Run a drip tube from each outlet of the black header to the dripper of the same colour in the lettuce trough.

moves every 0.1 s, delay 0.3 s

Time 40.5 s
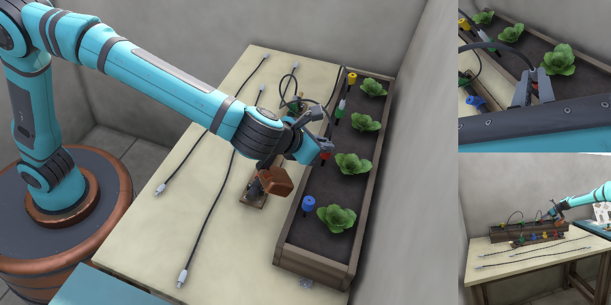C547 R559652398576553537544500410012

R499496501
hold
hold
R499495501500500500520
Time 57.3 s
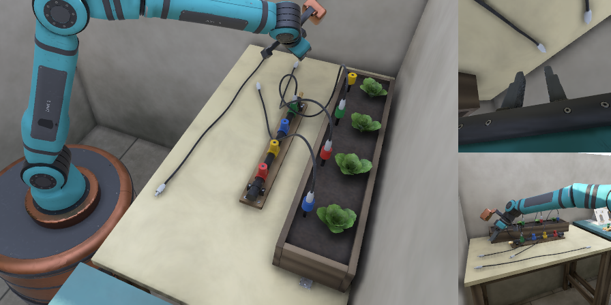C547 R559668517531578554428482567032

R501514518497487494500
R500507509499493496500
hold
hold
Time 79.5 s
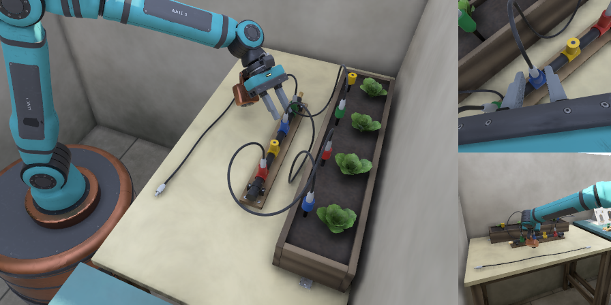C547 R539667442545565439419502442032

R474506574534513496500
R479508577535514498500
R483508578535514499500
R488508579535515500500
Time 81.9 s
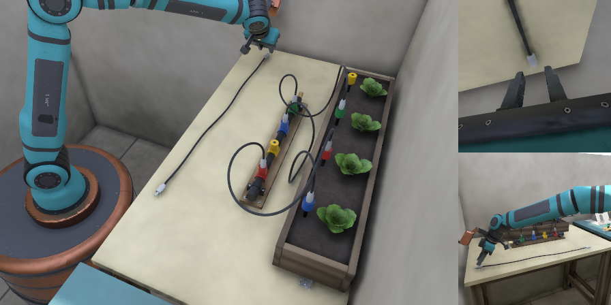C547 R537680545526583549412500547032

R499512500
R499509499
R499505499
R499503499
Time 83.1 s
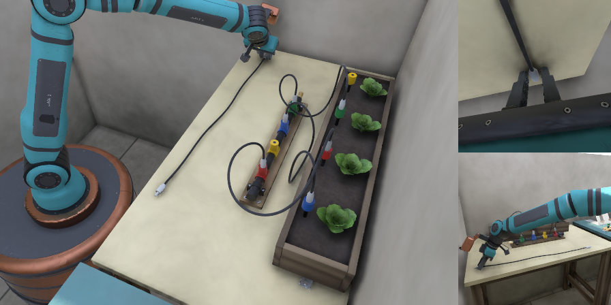C547 R537687546526583550411501546013

hold
hold
hold
hold
R499497499
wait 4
R499492496499499500500
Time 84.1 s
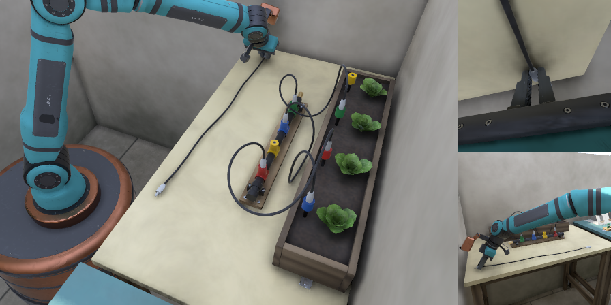C547 R537687546526582550411501546012

R498484492496499500500
R500468483490498499500
R502454473483496498500
R507442463476494497500
R512437455471493498500
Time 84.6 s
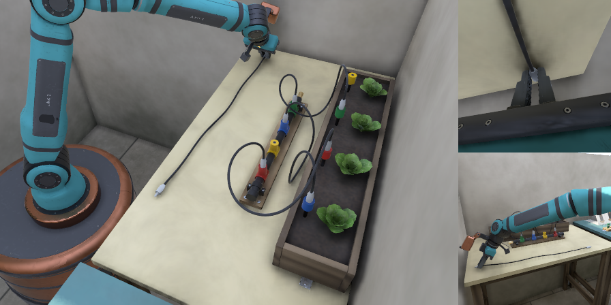C547 R537685545526583549411501546012

R518435450468492499500
R523436446467492499500
R528437444466491500500
R532439442466491501500
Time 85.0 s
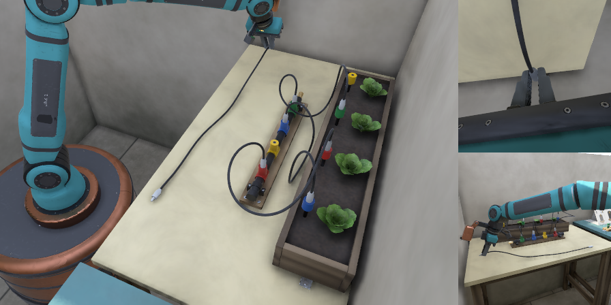C547 R538669535526591531409513538012

R537443441466491502500
R541448440466491503500
R547455440466492505500
R552463440466492506500
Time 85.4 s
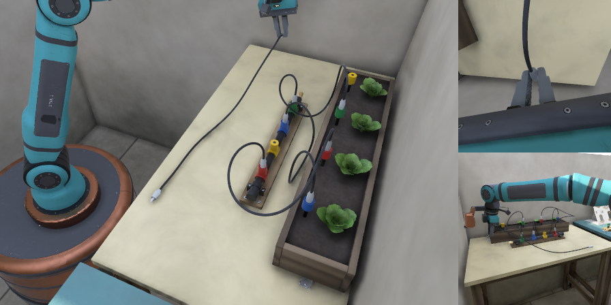C547 R547649518524597499405524522012

R557476440466492507500
R560489441466492507500
R559506445466493508500
R555519451467493509500
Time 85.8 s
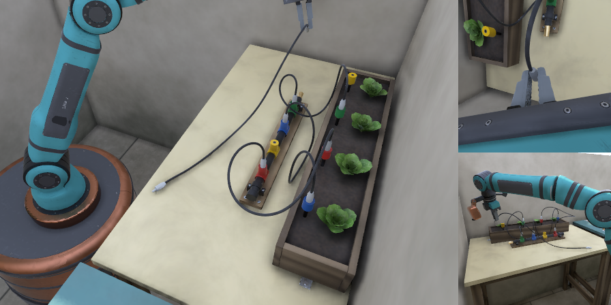C547 R562634498522592466403524503012

R544528459469494509500
R532530467472495509500
R518525477479496507500
R510519485486497504500
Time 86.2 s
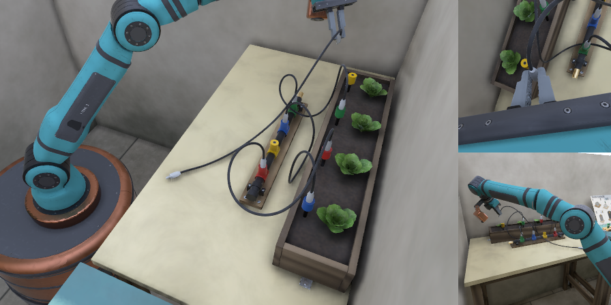C547 R581633480518575437402514488012

R504511491493499502500
hold
hold
hold
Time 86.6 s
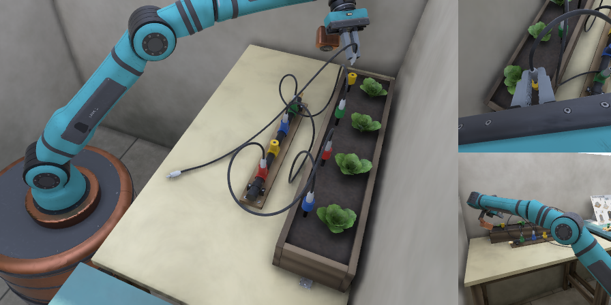C547 R589642472516558420402501481012

hold
hold
hold
hold
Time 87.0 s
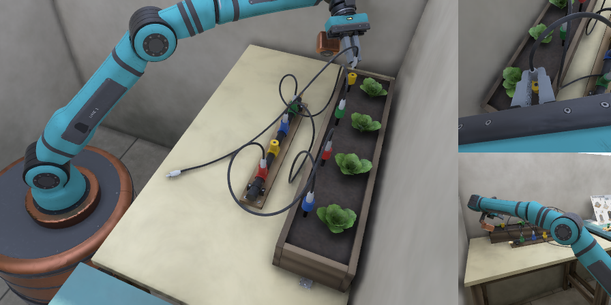C547 R590644471516556419402500481012

hold
hold
hold
hold
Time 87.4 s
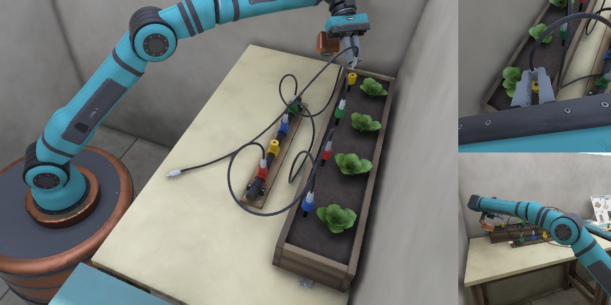C547 R590644471516556419402500481012

hold
R501504500
R503509500
R503512500
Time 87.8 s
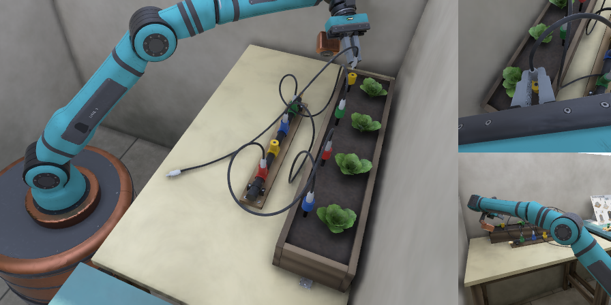C547 R590644471516556419402500481012

R502511499
R500509499
R499508499
R499508499
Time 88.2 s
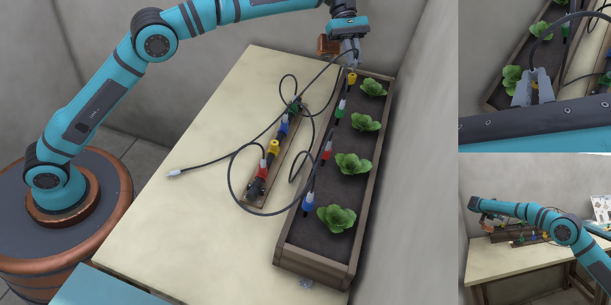C547 R591646471516556419402500481012

R499510499
R499513499502500501500
R499518499503500501500
R499518499504500502500
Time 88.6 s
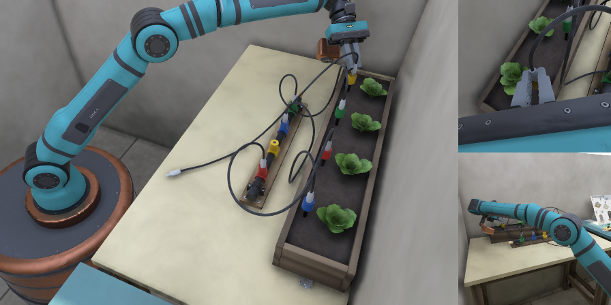C547 R591649471516556419402500481012

R499520499
R499519499504500503500
hold
hold
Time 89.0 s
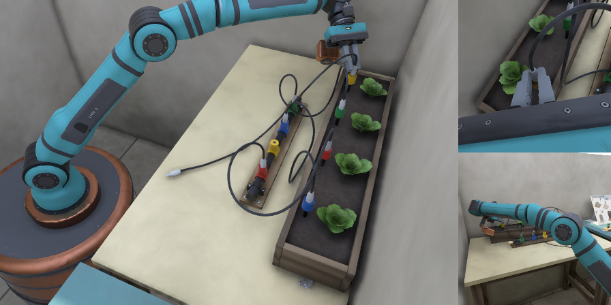C547 R591651471517556419402502481012

R499513498
hold
hold
R499507499502501502500
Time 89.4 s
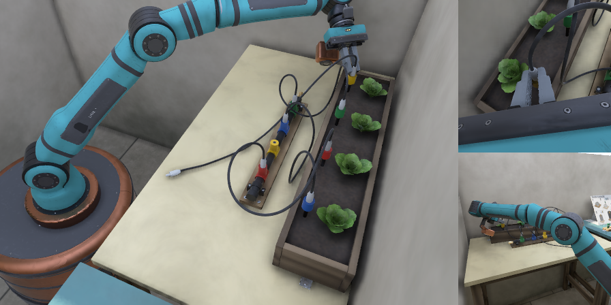C547 R591652471517556419402502480012

R499502499501501502500
R499498499500501501500
R498496499499500501500
R498495499
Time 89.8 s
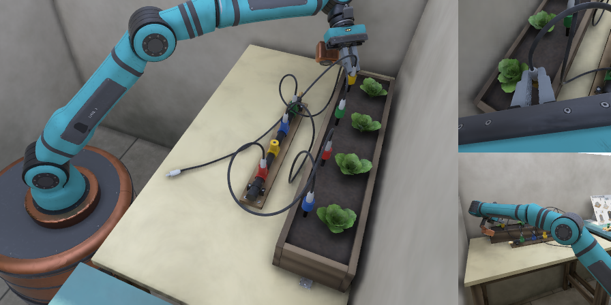C547 R591652471517556419402501480012

hold
hold
hold
R498497499500500500500
hold
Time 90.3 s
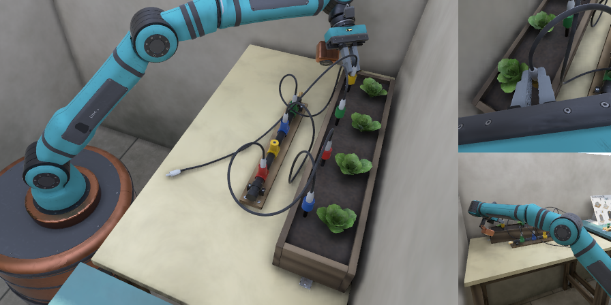C547 R591652471516556419402500481012

hold
hold
R498497499500500500520
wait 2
R499500500
R499498500
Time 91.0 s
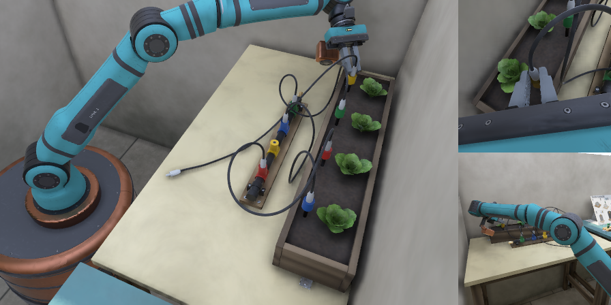C547 R591652471516557419402500481027

R499492501500501498500
R498484503501504495500
R495475505504509490500
R489467506506514486500
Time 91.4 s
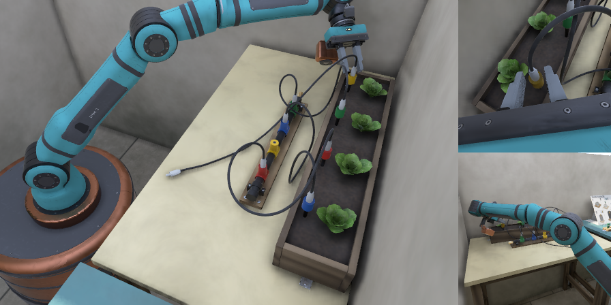C547 R591652471516557419402500481032

R480462505508519481500
R471462502509523478500
R464465499510525477500
R459470495510526476500
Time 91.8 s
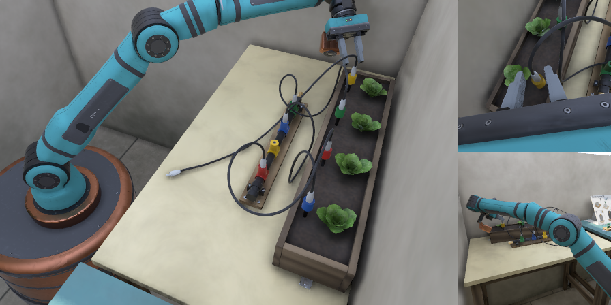C547 R589644473514558420401511491032

R455475492509527477500
R452481489509528477500
R451486487508528478500
R451490484507528478500
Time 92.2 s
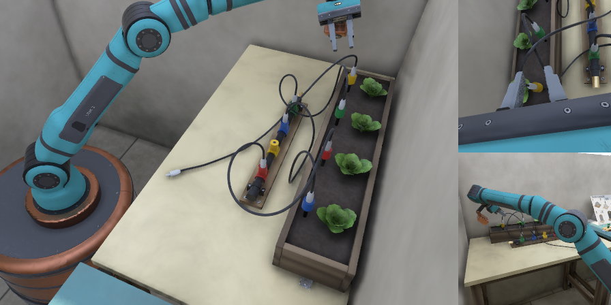C547 R578634472508564424409536521032

R451493483507529479500
R451496481506529479500
R451499480506530479500
R451502479505530480500
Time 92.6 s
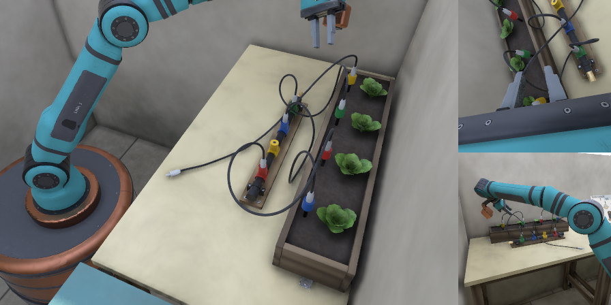C547 R563630468501569428432554550032

R452504478504531480500
R453506478503531481500
R454507477503531482500
R454509476502532482500
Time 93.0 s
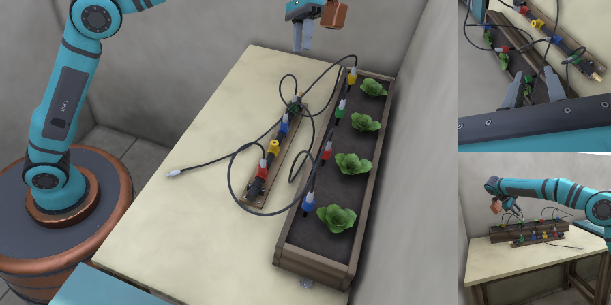C547 R547630462495574433466562571032

R455510475502532482500
R456511476501532483500
R456512476500533484500
R457514475499533484500
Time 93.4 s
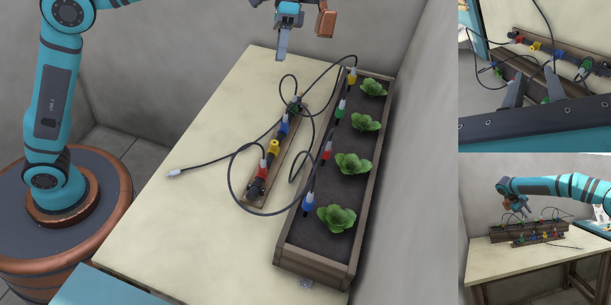C547 R533633454488578438507563577032

R457515475499533485500
R458516474498533485500
R458516474497534486500
R459517474496534486500
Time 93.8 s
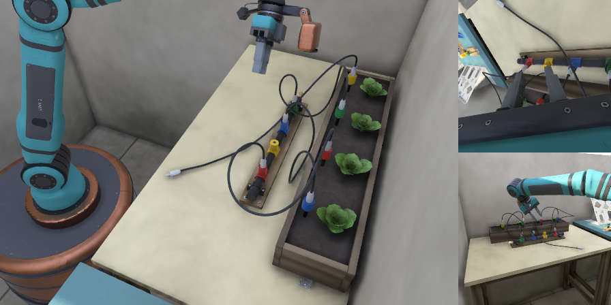C547 R519637447481580444545558568032

R460518474496534487500
R461519473495534488500
R461520473494534489500
R462521473493534489500
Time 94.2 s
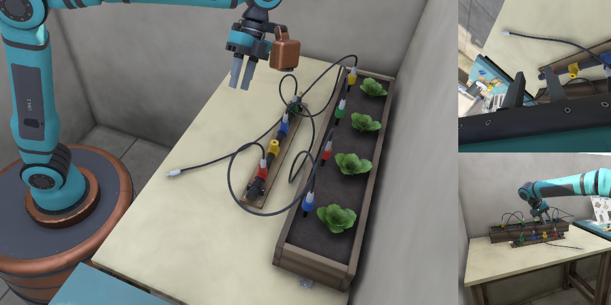C547 R506643439474582450576550542032

R462522474493534489500
R463522474492534490500
R464523474492534491500
R465524473491534492500
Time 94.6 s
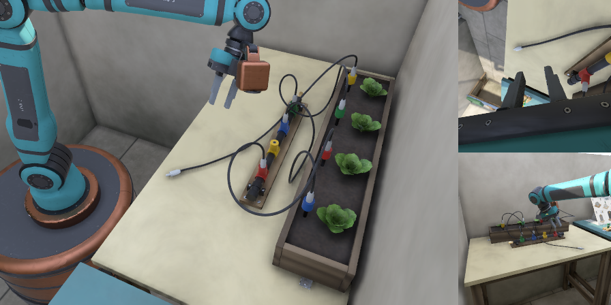C547 R493650430466583456591540506032

R465526473490534492500
R467527474489534493500
R468528474489534493500
R469529475488534494500
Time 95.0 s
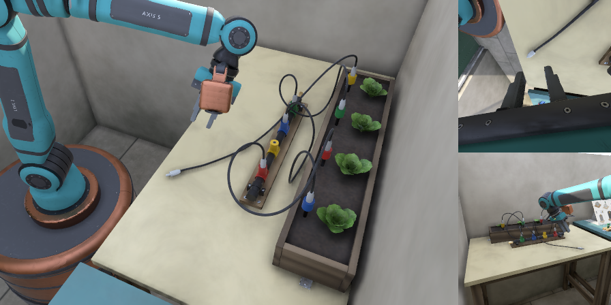C547 R482658421459583463590529467032

R471530476487533494500
R475530478487532495500
R481528482487530496500
R486523487489526497500
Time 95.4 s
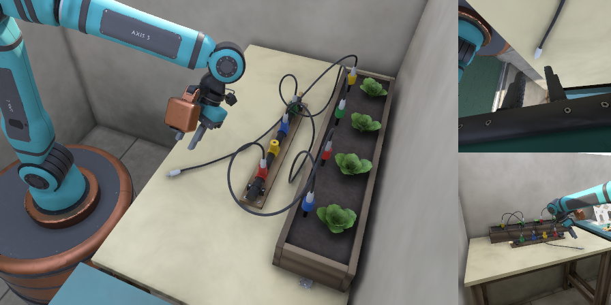C547 R471668413453582469572516433032

R491517492492519498500
R495511495495511499500
hold
R499502499
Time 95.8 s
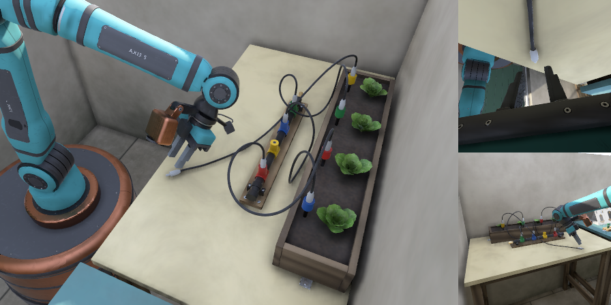C547 R465677407447581475546503411032

R499500500
hold
hold
hold
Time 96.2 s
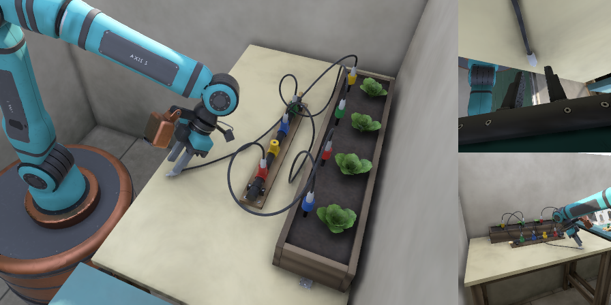C547 R465679406446580476540500409032

hold
R499499501
R499500501
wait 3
R499504500500500501500
R499509500499500502500
R499513499499500503500
R499514499499500503500
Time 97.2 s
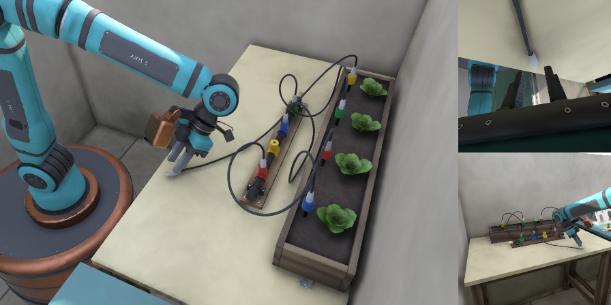C547 R465680406446580476541500409032

R499512500
R499510500
hold
R499503500
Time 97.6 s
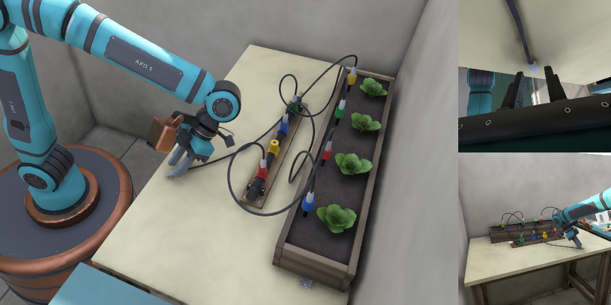C547 R465684406443578475541500409032

hold
R499500501500500500468
hold
hold
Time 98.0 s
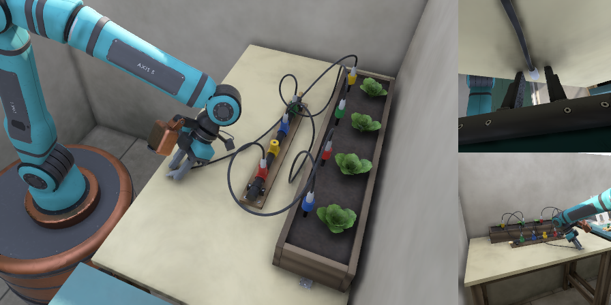C547 R465686406443578475541500409032

hold
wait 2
R501495500500500498500
R504490501501500496500
R512483503502500489500
